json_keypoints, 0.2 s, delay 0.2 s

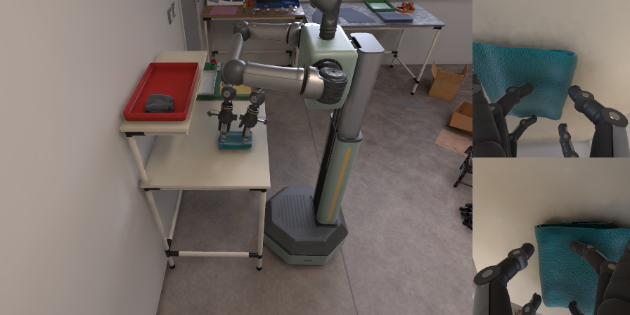R 499 1 56, 15 34 -93, 6 -94 -33, 47, tips 0 -33 145, 23 102 130, 0 32 146, -23 101 130. L 391 0 55, 28 11 -95, -3 99 11, 47, tips 0 33 145, 23 -99 133, 0 -32 146, -23 -98 133. Base. Camera 367 1243 1039, 4 -74 -67, -100 -3 -2
{"right": {"points": [481.6, -39.3, 168.0, 497.0, 33.0, 67.6, 501.0, -30.5, 45.1], "thumb": [0.0, -33.0, 144.6], "index": [23.0, 102.2, 129.6], "middle": [0.0, 32.1, 146.1], "ring": [-23.0, 101.1, 130.5]}, "left": {"points": [357.7, -13.1, 169.4, 390.1, 33.7, 58.5, 391.8, -33.3, 51.2], "thumb": [0.0, 32.8, 145.0], "index": [23.0, -98.7, 132.6], "middle": [0.0, -32.3, 146.5], "ring": [-23.0, -98.0, 133.3]}, "base": [0.0, 0.0, 0.000]}

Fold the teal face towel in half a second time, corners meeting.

{"right": {"points": [475.7, -70.4, 197.5, 495.0, -15.3, 87.6, 494.1, -79.6, 74.8], "thumb": [0.0, -32.5, 144.6], "index": [23.0, 103.1, 128.3], "middle": [0.0, 30.5, 146.2], "ring": [-23.0, 102.2, 128.7]}, "left": {"points": [351.1, -53.1, 193.7, 387.8, -13.0, 82.0, 385.3, -77.2, 76.7], "thumb": [0.0, 31.7, 144.6], "index": [23.0, -101.5, 129.9], "middle": [0.0, -30.5, 146.1], "ring": [-23.0, -102.1, 129.7]}, "base": [-0.1, 0.0, 0.000]}
